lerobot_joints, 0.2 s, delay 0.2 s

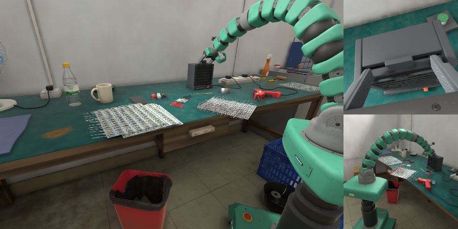R joints 40 14 9 16 -9 8 173, 556 -611 945, 52 -51 -68, -71 -71 -1, 90. Torso joints 160. Camera 408 609 1067, 28 -87 -40, -95 -31 2
{"j1.pos": 39.7, "j2.pos": 13.8, "j3.pos": 9.1, "j4.pos": 16.3, "j5.pos": -8.7, "j6.pos": 8.4, "j7.pos": 173.5, "grip.pos": 81, "t1.pos": 160.2}

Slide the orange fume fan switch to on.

{"j1.pos": 49.8, "j2.pos": 12.5, "j3.pos": 0.4, "j4.pos": 19.4, "j5.pos": 7.9, "j6.pos": 7.8, "j7.pos": 168.4, "grip.pos": 81, "t1.pos": 161.1}
